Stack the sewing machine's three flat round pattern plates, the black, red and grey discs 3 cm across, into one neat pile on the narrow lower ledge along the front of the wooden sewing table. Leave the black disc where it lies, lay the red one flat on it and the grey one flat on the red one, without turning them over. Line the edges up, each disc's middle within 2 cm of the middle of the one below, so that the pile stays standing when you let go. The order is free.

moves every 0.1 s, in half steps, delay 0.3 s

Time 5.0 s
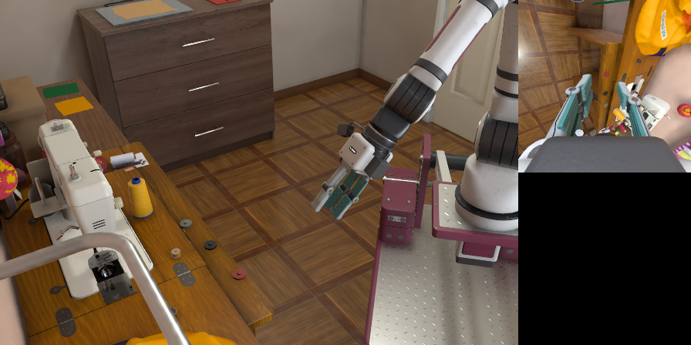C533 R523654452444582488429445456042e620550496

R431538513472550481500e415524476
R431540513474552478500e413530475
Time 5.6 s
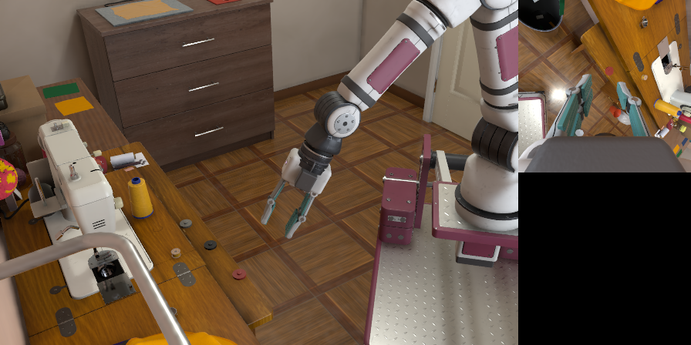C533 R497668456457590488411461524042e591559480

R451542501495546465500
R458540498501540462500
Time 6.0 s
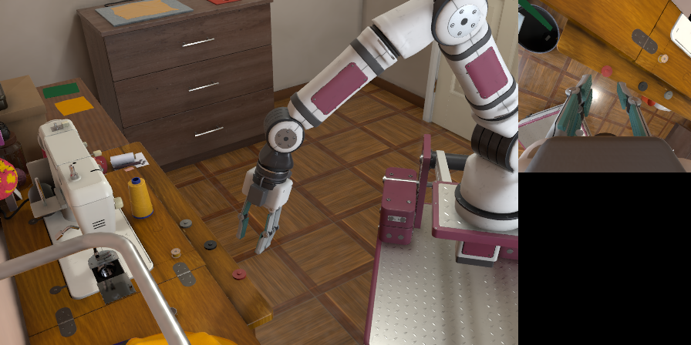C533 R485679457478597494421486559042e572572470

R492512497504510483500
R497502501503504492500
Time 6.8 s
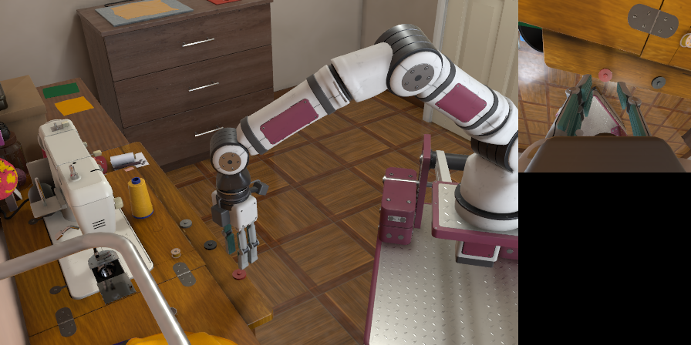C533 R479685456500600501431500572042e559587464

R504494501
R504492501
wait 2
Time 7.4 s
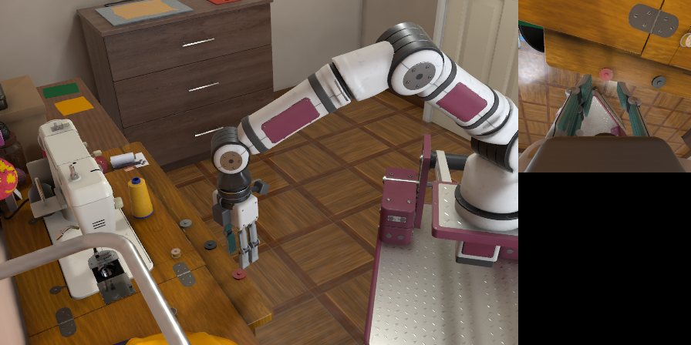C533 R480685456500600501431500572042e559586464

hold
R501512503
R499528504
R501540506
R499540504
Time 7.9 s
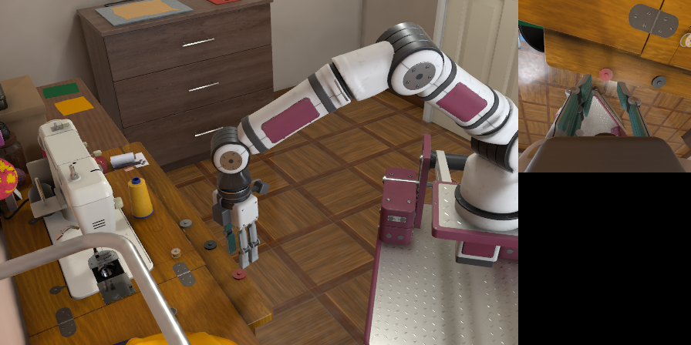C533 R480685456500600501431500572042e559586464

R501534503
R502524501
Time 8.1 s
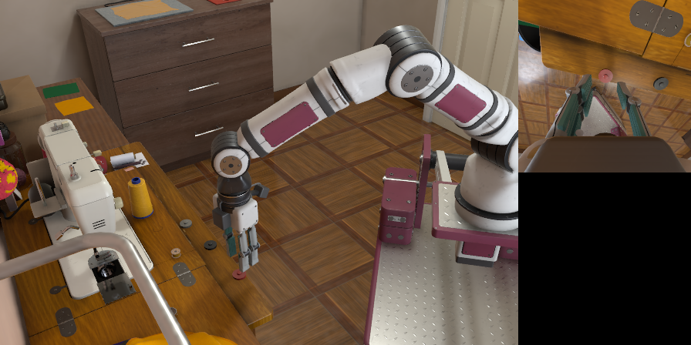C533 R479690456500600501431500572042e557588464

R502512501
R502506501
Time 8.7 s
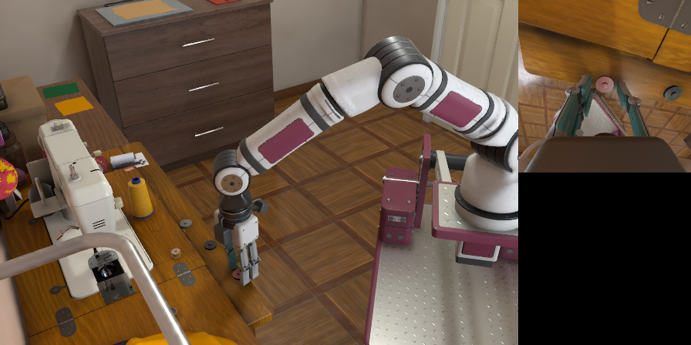C533 R479698457500600501431500572042e555591463

R502500501500500500460
R501500503500500500460
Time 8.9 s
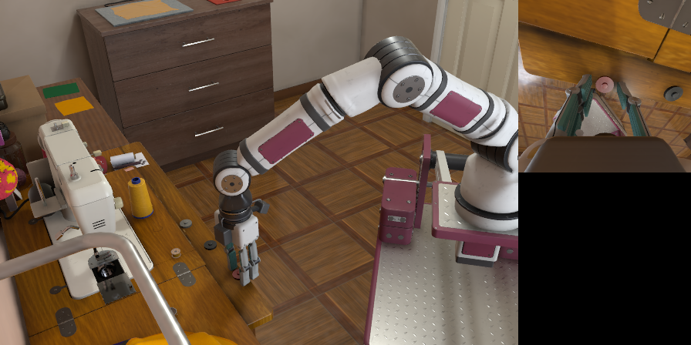C533 R479698457500600500431500572042e555591464

hold
hold
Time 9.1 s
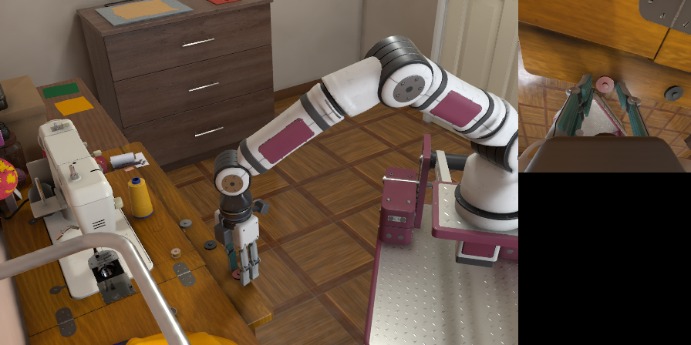C533 R480698456500600500431500572029e555591464

hold
R501478503
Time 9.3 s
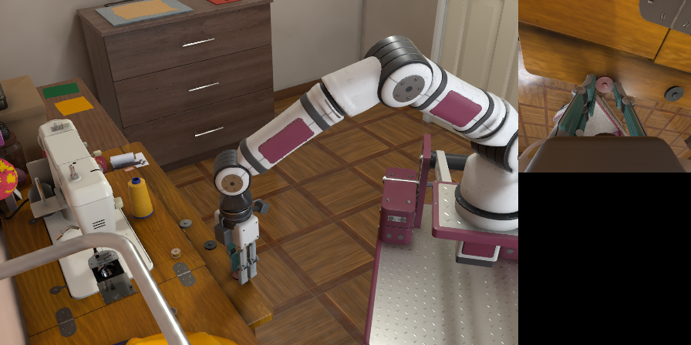C533 R479698457500600500431500572028e555591464

R498454506
R487436523
R474436542
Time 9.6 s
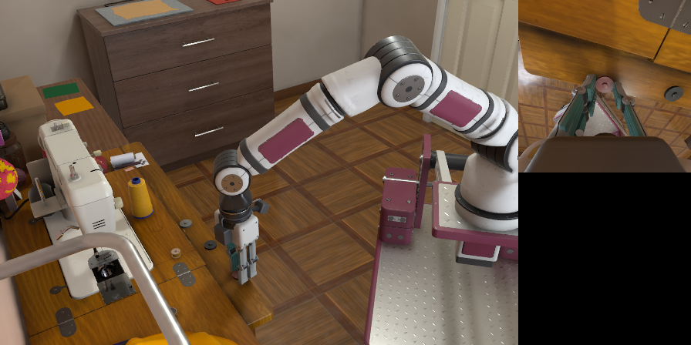C533 R479698457500600500431500572028e555591464

R456452562
R448478573
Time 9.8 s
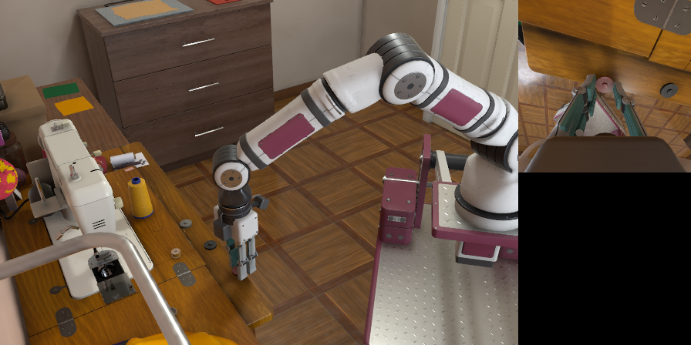C533 R479693457500600500431500572028e556590464

R448494576
R455496566
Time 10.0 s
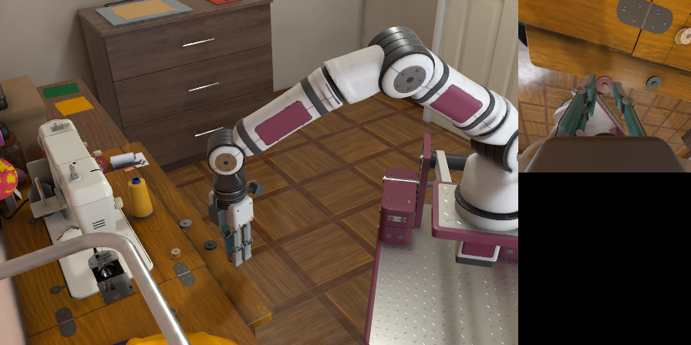C533 R475685463500600500431500572028e554589470

R467496548
R479496531
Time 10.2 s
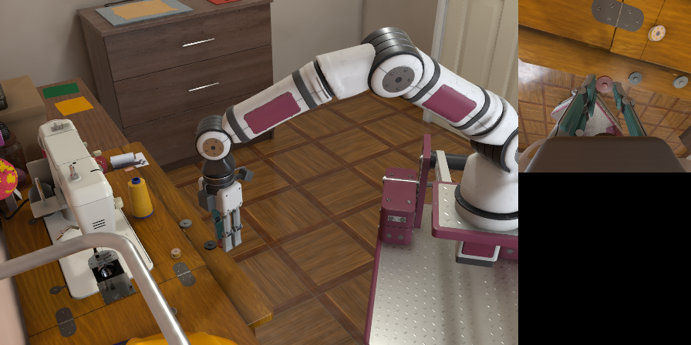C533 R469684472500600500431500572028e550593474

R489496517
R496496509
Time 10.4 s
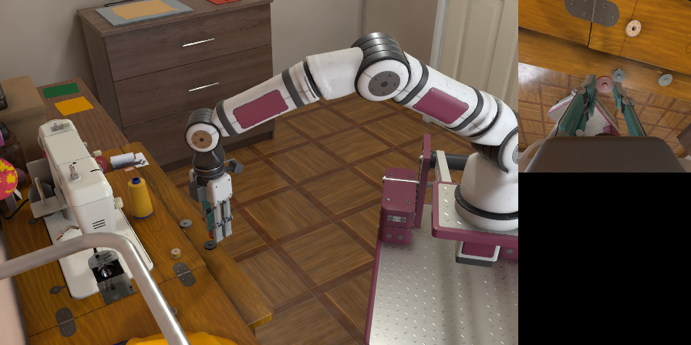C533 R464684478500600500431500572028e547595478

hold
hold
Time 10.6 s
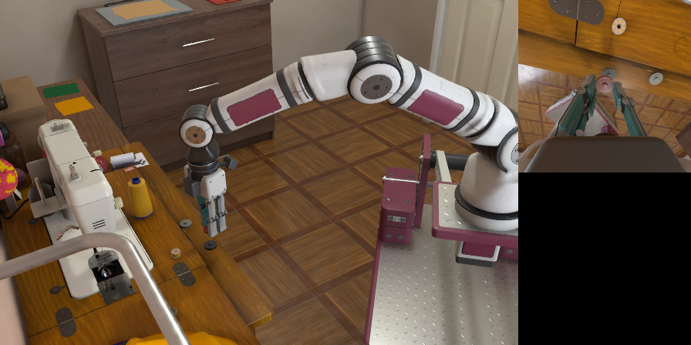C533 R462684481500600500431500572028e546596478

R502496501
hold
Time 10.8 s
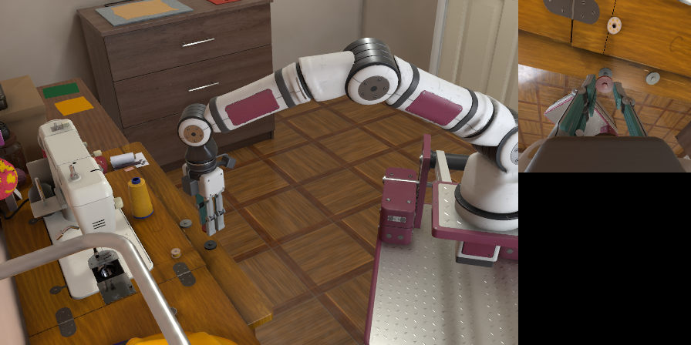C533 R461684482500600500431500572028e546597479

hold
hold
hold
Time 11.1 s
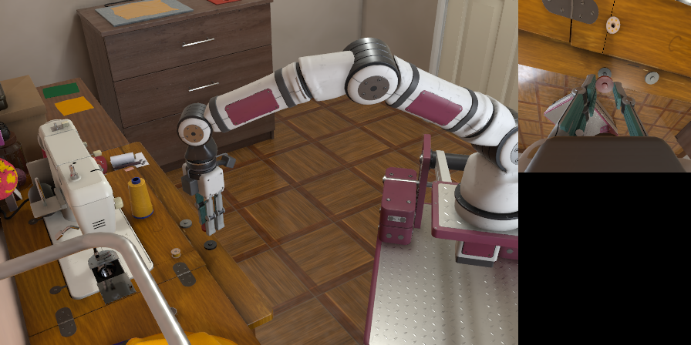C533 R461684482500600500431500572028e546597479

hold
R502510501
R502524501
R502536501
R502536501
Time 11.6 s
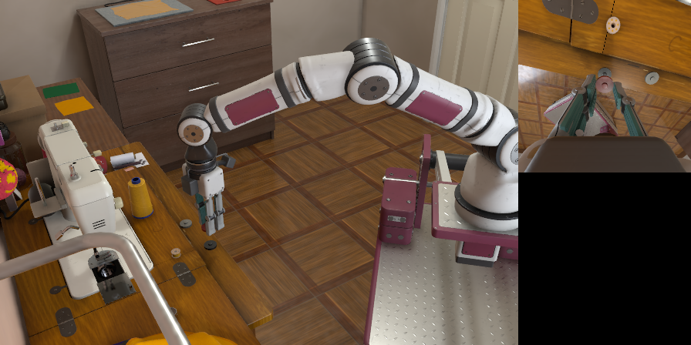C533 R461685482500600500431500572028e546597479

R502530501
R502518501
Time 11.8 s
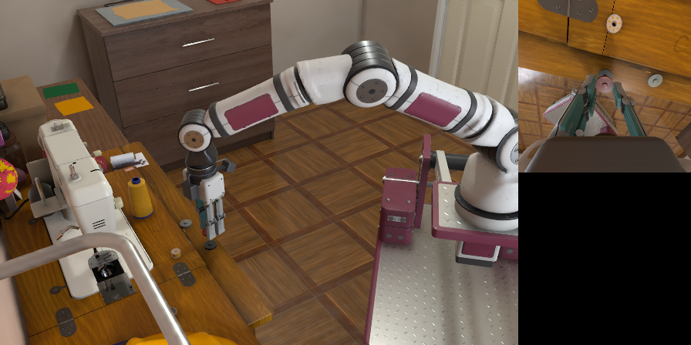C533 R461690482500600500431500572028e545599479

R502508501
R502504501
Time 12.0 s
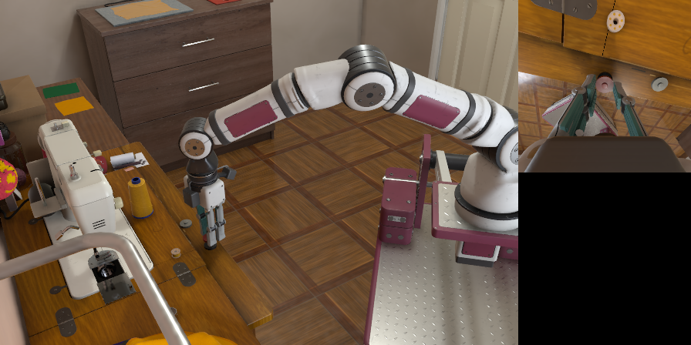C533 R461694482500600500431500572028e544601479

hold
hold
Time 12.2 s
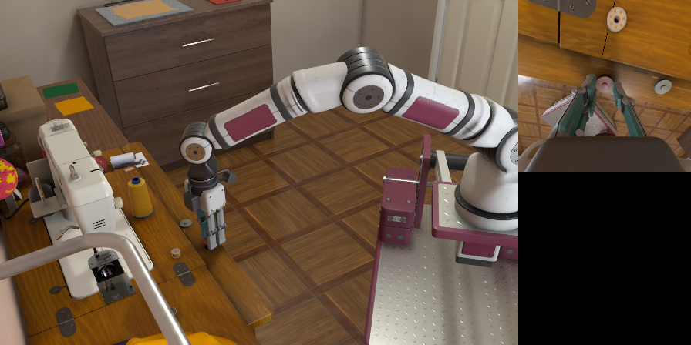C533 R461695482500600500431500572028e543601478

R502496501500500500513
hold
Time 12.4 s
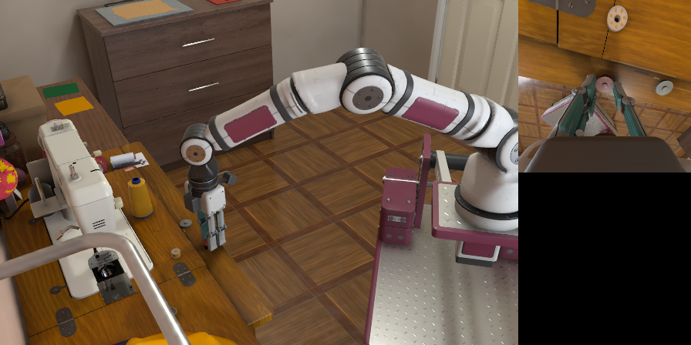C533 R461696482500600500431500572028e543601478

hold
hold
hold
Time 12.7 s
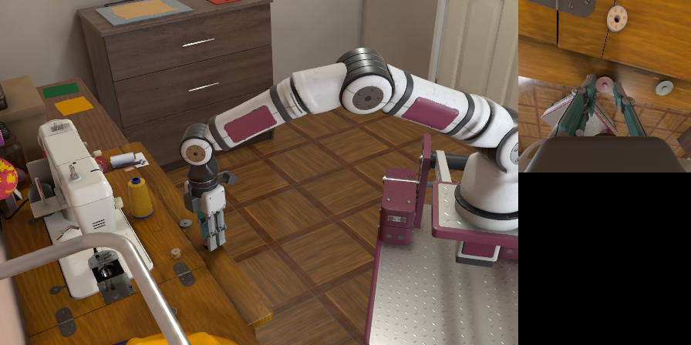C533 R461696482500600500431500572029e543601479

hold
R501472503
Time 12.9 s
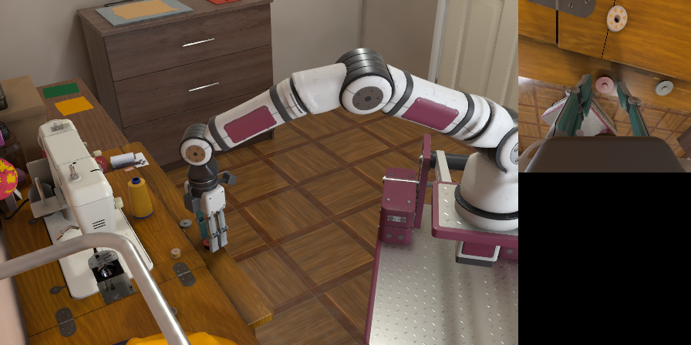C533 R461696482500600500431500572042e543602478

R495448511
R473446540
R451464566
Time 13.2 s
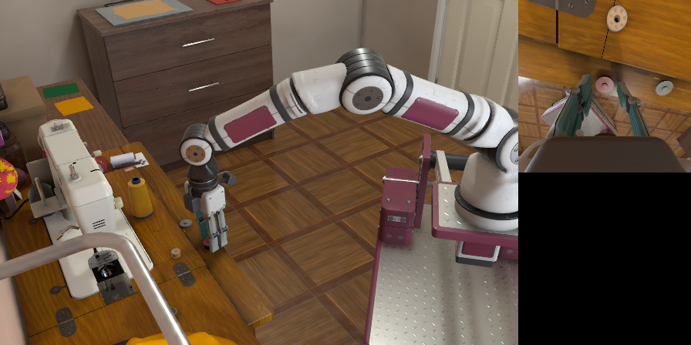C533 R461695482500600500431500572042e543601479

R444488576
R443504573
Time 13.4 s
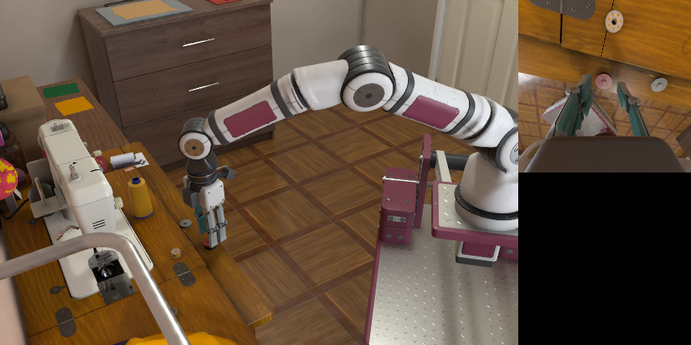C533 R460689484500600500431500572042e543601481

R457512556
R475514536
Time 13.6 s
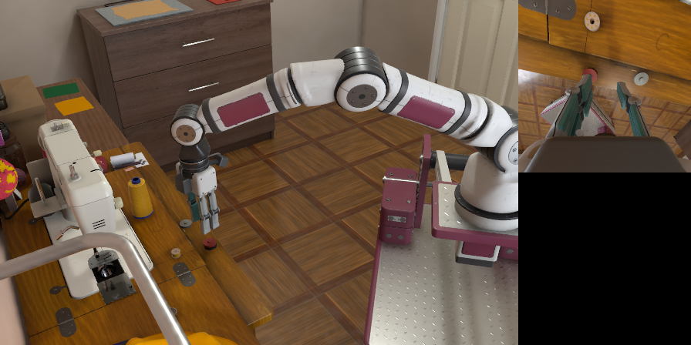C533 R453686492500600500431500572042e538608488

R488508518
R493504510
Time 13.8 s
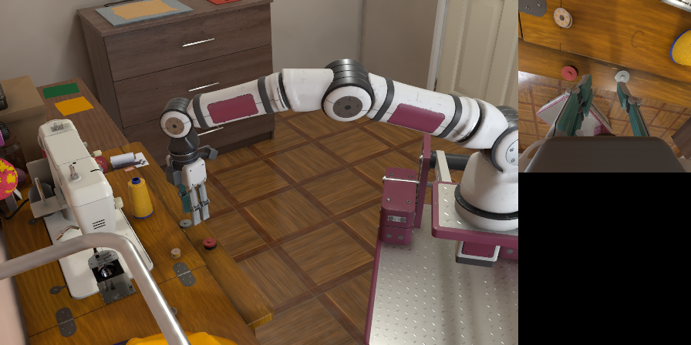C533 R448688499500600500431500572042e534617493

hold
hold
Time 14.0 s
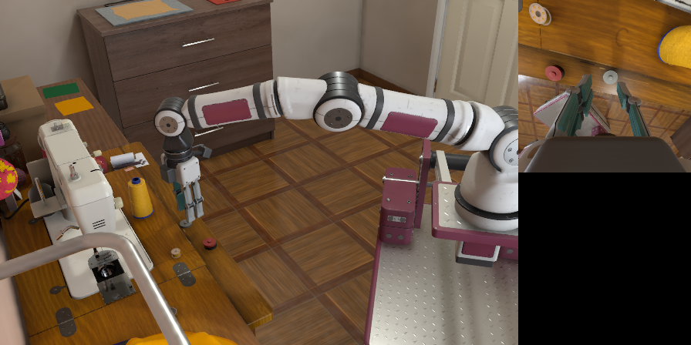C533 R446689502500600500431500572042e533621495

hold
R502494501
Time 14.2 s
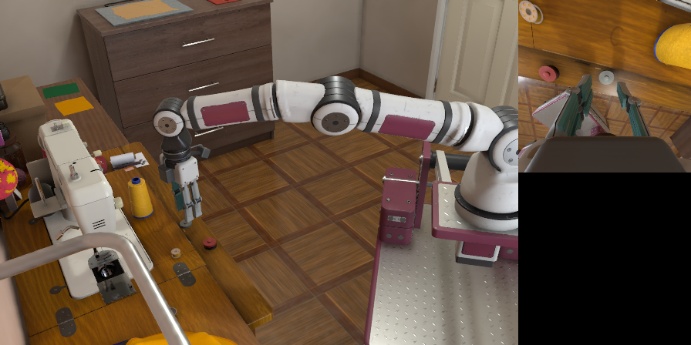C533 R445690503500600500431500572042e532623496

hold
hold
